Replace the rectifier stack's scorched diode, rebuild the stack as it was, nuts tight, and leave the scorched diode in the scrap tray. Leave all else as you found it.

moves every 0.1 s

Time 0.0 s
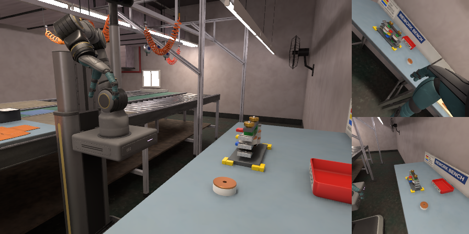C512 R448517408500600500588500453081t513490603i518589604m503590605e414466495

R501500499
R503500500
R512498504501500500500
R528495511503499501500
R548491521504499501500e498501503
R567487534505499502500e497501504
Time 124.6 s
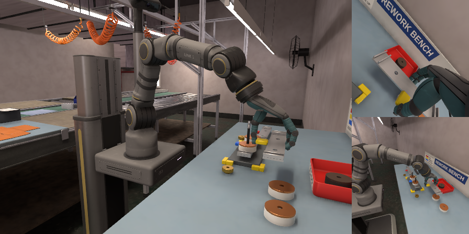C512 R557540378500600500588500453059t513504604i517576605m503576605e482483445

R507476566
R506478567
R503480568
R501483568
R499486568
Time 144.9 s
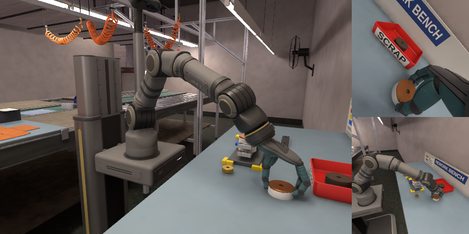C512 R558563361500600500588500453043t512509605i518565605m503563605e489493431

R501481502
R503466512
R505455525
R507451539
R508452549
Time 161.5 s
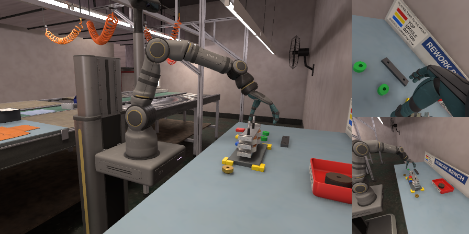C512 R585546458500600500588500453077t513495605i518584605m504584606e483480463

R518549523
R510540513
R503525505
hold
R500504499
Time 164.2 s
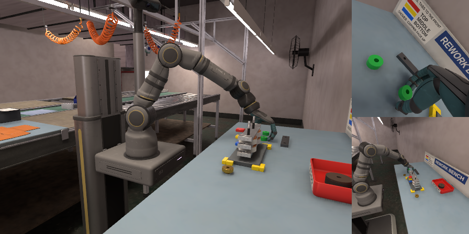C512 R590563462500600500588500453033t513512605i518557606m503557606e494484463

Rt500505500i500494500m500494500
Rt500506500i500494500m500494500
Rt500506500i500494500m500493500
Rt500502499i500499499m500493499
Rt500505499i500497499m500498499
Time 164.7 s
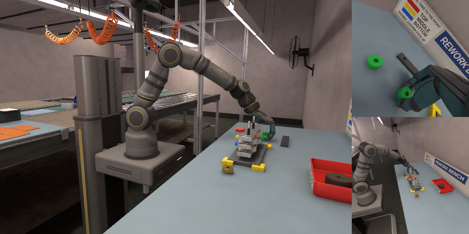C512 R590563462500600500588500453022t513516605i518551606m503550607e494484463

Rt500510498i500495498m500498498
Rt501514498i500492498m500497498
Rt501515498m500496498
hold
R500498499t501513497i499492497m501495498
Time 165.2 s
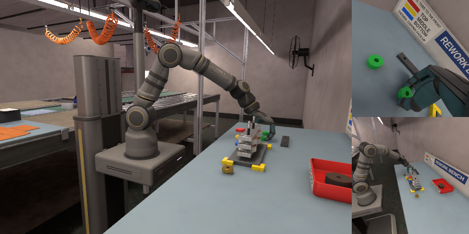C512 R590564462500600500588500453020t513517605i518550606m503550606e494484463

R500490499
R499478498
R496461493
R491448485
R484442473
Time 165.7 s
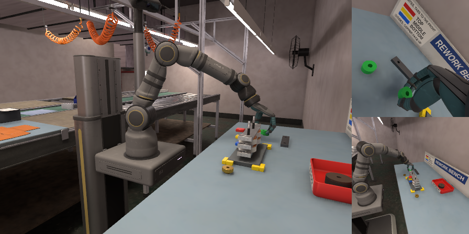C512 R589554460500600500588500453020t513517605i518550605m504550606e490482463

R477443463
R471449454
R467456448
R464464443
R463470440
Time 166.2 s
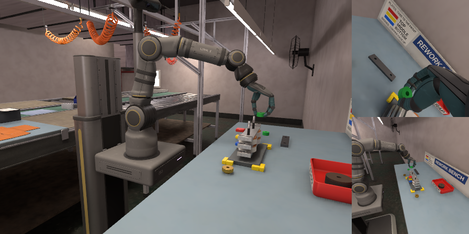C512 R578535443500600500588500453020t513517605i518550605m504550606e476478464

R462476438
R461482437
R461489437
R462496439
R469504450
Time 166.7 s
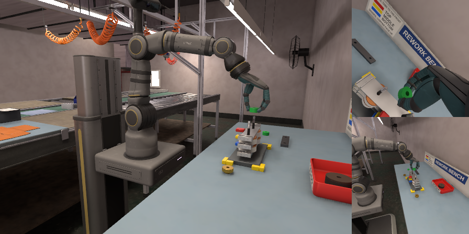C512 R562528420500600501588500453020t513517605i518550605m504550606e469477466

R478511464
R488511480
hold
hold
hold
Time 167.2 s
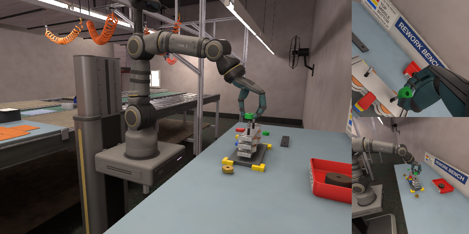C512 R556531411500600500588500453020t513517605i518550605m504550606e468477465

R500500499
hold
R500500499499500500500
R499502500498500499500
R499504500
R499505500
R500505499500500499500
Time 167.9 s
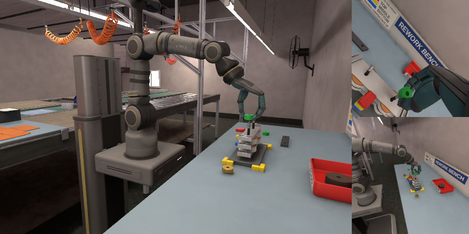C512 R556532411501600499588499453020t513517605i518550605m504550606e467477465

R500505499
R500506499
R500506500
R500505500
hold
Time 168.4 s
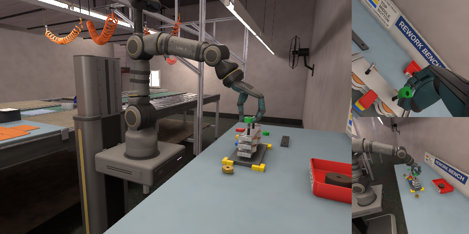C512 R556534411502600499588498453020t513517605i518550605m504550606e467477465

hold
R500500499
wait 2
R500506499
R500512499
R500520499
R500523500
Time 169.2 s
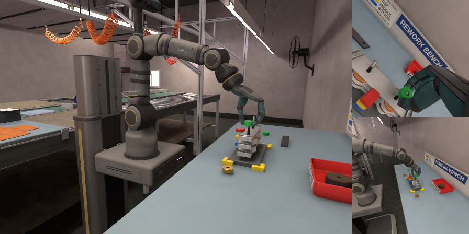C512 R556537410502600499588498453020t513517605i518550605m504550606e468477465

R500521500
R500517500
hold
R500505499
hold
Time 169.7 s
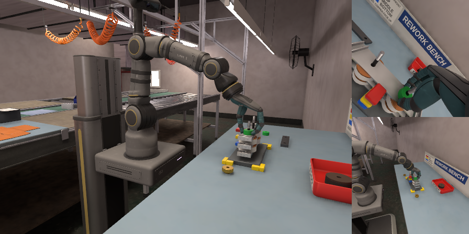C512 R556543411502600499588498453020t513517605i518550605m504550606e469477464

hold
hold
Rt501510498i499494498m500496498
R500501499t500503499i500498499m500499499
Rt500499500i500501500m500501500
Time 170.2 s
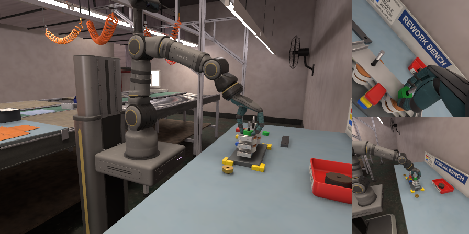C512 R556544410502600499588498453022t513517604i518551605m504551606e469477464

Rt500499500i500501500m500501500
Rt500498500i500502500m500502500
R500499500t500498500i500502500m500503500
R500491500t500495500i500507500m500508500
R500481500t500491500i500515500m500517500
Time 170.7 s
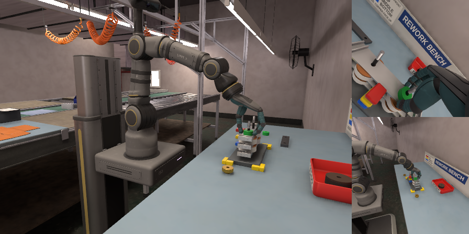C512 R556543411502600499588498453032t513512605i518557606m504557606e469477464

R500466499t500494500i500513500m500513500
R501456501t500499500i500508500
R506455509t500503500
R513463521
R523478537
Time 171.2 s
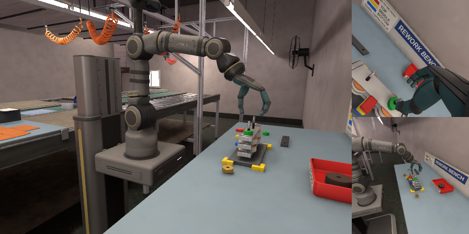C512 R558528414502600499588498453044t513511605i518567606m504568606e467477466

R530493550
R535505558
R537513562
R537518562501499501500
R537521562
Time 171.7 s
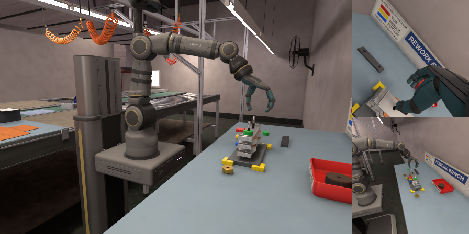C512 R572530437501600499588499453044t513511605i518567606m504568606e471477466

R537524562
R536526561
R536527560
R535529560
R535531559
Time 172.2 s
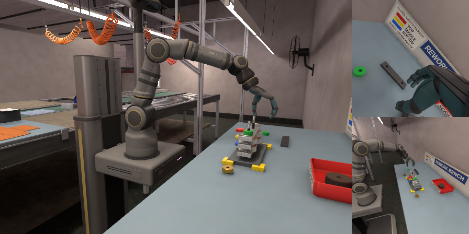C512 R587541460500600499588500453044t513511605i518568606m504568606e484480463

R534534558501500500500
R533536555e548521504
R530538550
R523536538
R514532525
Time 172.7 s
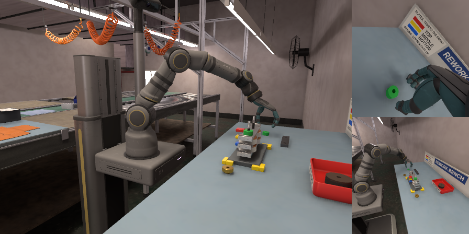C512 R599555480499600500588500453044t513511605i518568606m504568606e502487465

R507521512
hold
hold
hold
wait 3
R499499498
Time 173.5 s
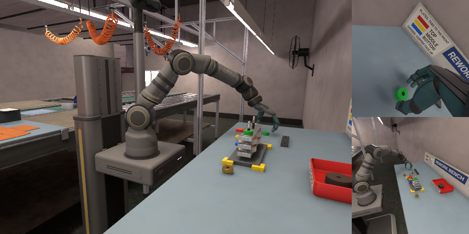C512 R600559482500600500588500453044t513511605i518568606m504568606e505490466

hold
hold
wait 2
R501506499t499505500i500495500m500494500
R501511498
R501514498t500505500i500495500m500494500
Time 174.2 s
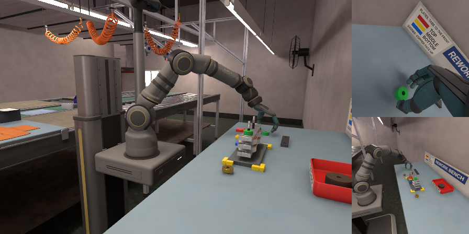C512 R600560482500600500588500453037t513514605i518564606m504563606e505490466

R501511499t500505500i500494500m500494500
R500507499t500504500i500493500m500494500
Rt500504500i500493500m500494500
Rt500505500i500493500m500494500
Rt500505500i500493500m500494500
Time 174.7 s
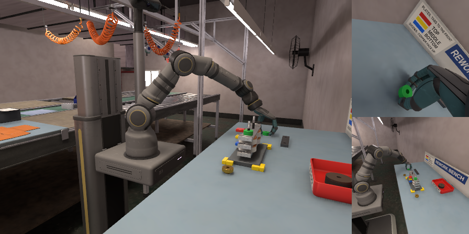C512 R600563482500600500588500453023t513519605i518556606m504555606e506491466

Rt500500499i499499499m500494499
Rt500505499i499496499m500498499
Rt501510498i499494498
Rt501511498m500499499
Ri500494498
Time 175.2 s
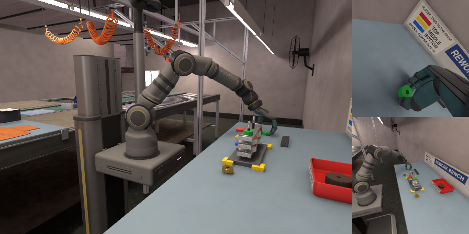C512 R600563482500600500588500453021t513520605i518554606m504553606e506491466

Rm500498499
Rt500509498i500493498
hold
R500495499
R499488499
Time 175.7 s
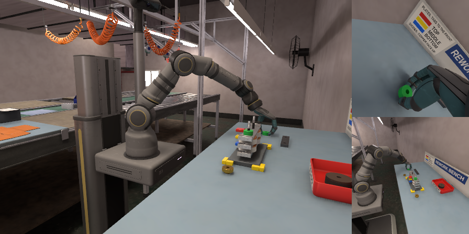C512 R600563482500600500588500453021t512520604i518554606m503553606e506491466

R495478493
R488470482
R480464468
R474462457
R469462451
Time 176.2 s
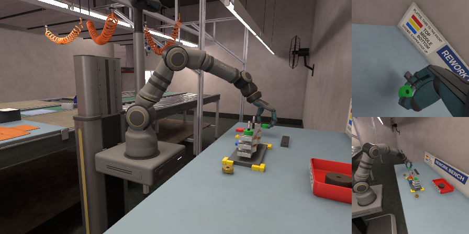C512 R596553474500600500588500453021t512520604i518554606m503553606e498485464

R467464448t501510498m500497499
R465465446t501511498i499492498
R465467445t501512497i499491497m500496498
R464469445
R464470444
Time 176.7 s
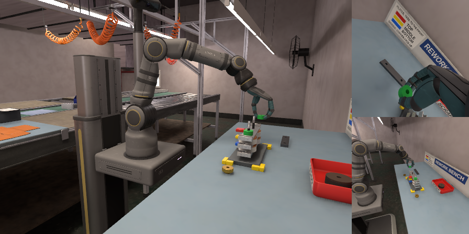C512 R582539454500600500588500453020t512520604i518554605m503552605e480478463

R464473444m500497499
R464475444
R468482450
R475491460
R483498473
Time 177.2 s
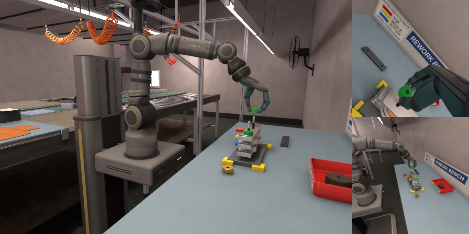C512 R568530434500600500588500453020t512520604i518554605m503552605e469477467

hold
R496501493
hold
hold
hold
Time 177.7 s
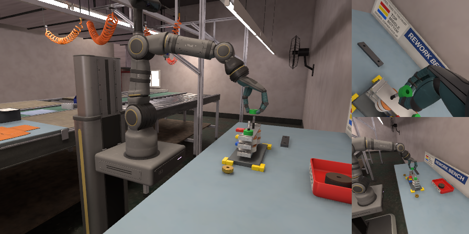C512 R566531430500600500588500453020t512520604i518554605m503552605e468477467

hold
hold
R501500500
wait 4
R501501500
R501503500
R502505501
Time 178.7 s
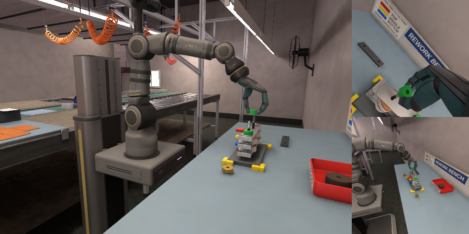C512 R566531431500600500588500453020t512520604i518554605m503552605e468477467

R501505500
R501505500
R500505499
R500506499
R500506499
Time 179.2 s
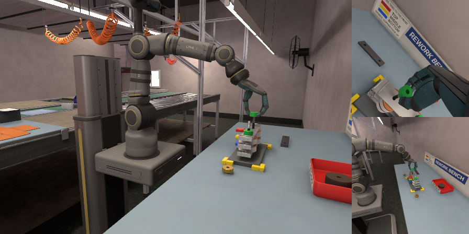C512 R567533431500600500588500453020t512520604i518554605m503552605e469477467

R500505499
hold
R500501500t500510498i500492498m501498499
Rt499509498i500493498
hold
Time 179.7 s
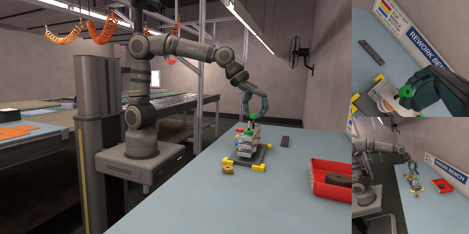C512 R566534431500600500588500453021t511520604i518554606m504553605e469477467

hold
R500506500t501508498
R500512500
R500520500
R500523500t502509498
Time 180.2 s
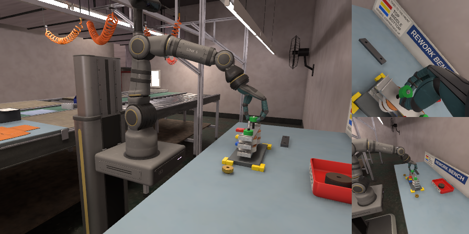C512 R566538431500600500588500453021t511520604i518554605m504553605e469477467

R500521500t503511498
R500517500t503512498i499492498
R500510500i499491498m500496499
hold
hold
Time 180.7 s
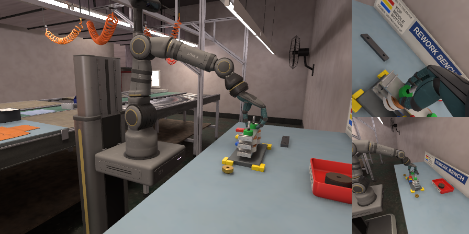C512 R566543431500600500588500453020t512521604i518554606m504553606e470477466

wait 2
R500501500t501506499i500495499m500498499
Rt500500499i500499500m500499500
Rt500499500i500501500m500501500
Rt500499500i500502500m500502500
Rt500498500i500503500m500503500
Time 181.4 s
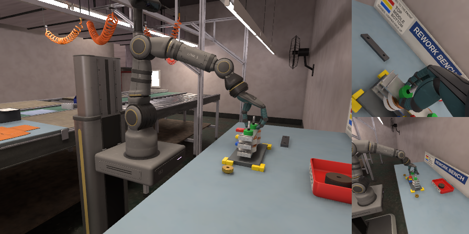C512 R566544431500600500588500453024t511519604i518556606m503555606e470477466

R501499499t500497500i500503500m500503500
R501491499t501493500i500511499m500509499
R501481499t501492500i500515498m500511499
R500466499t501495500i500509499
R501458500i500503500
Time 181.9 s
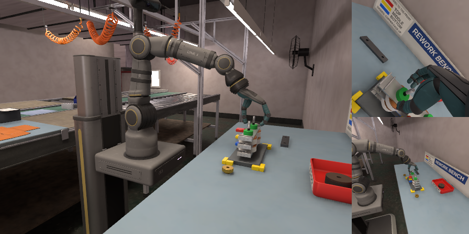C512 R567539431500600500588500453044t512511604i518569605m503566605e470477466

R509464504
R519477510500501500500i500499500
R532496518i500499500
R542510524
R547521528
